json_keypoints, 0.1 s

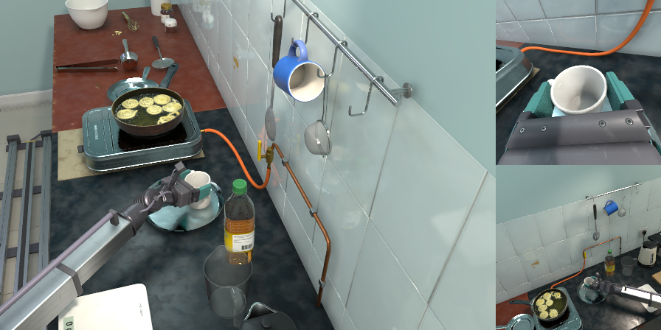R 762 599 85, 85 48 -22, 50 -87 -1, 83. Base. Camera 573 -504 1084, 24 73 -64, 96 -29 2
{"arm": {"points": [660.5, 541.1, 111.1, 736.5, 644.2, 85.2, 787.7, 554.3, 84.5]}, "base": [0.0, 0.0, 0.000]}

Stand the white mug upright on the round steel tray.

{"arm": {"points": [660.3, 540.9, 111.0, 733.7, 648.7, 85.5, 790.3, 549.7, 84.7]}, "base": [-0.1, 0.2, 0.000]}
